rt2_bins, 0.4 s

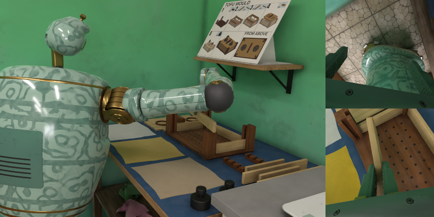R 489 -446 978, 55 26 -79, 43 -90 0, 11. L 325 165 638, 0 0 -100, 0 -100 0, 110. Base. Camera -833 -596 1307, 95 22 -23, 23 -97 2

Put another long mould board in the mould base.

0 149 172 125 129 128 169 255 128 128 128 128 128 128 0 128 128 128
